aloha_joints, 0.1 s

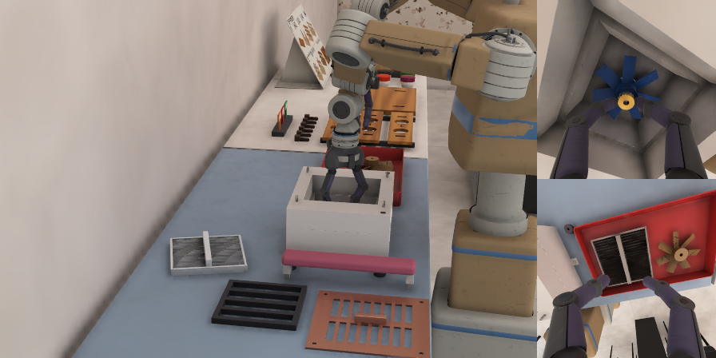R joints 111 41 -117 114 -72 9 -99, 359 -290 954, 0 0 -100, -17 -99 0, 48, tips 0 -33 146, 0 32 146. L joints 99 -11 -125 86 -54 11 -135, 346 31 857, 0 0 -100, -80 -60 0, 24, tips 0 20 145, 0 -20 146. Torso joints 533. Base. Camera 47 1787 1576, 25 -91 -35, -97 -26 0
[1.734, -0.199, -2.180, 1.501, -0.941, 0.187, -2.357, 0.19, 0.000, 0.020, 0.145, 0.000, -0.020, 0.146, 1.944, 0.713, -2.038, 1.997, -1.253, 0.152, -1.727, 0.38, 0.000, -0.033, 0.146, 0.000, 0.032, 0.146, 0.533, 0.000, 0.000, 0.000]

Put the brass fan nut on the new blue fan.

[1.677, -0.170, -2.094, 1.475, -1.041, 0.139, -1.942, 0.19, 0.000, 0.020, 0.145, 0.000, -0.020, 0.145, 1.944, 0.714, -2.038, 1.998, -1.253, 0.151, -1.727, 0.39, 0.000, -0.034, 0.146, 0.000, 0.033, 0.146, 0.533, 0.000, 0.000, 0.000]
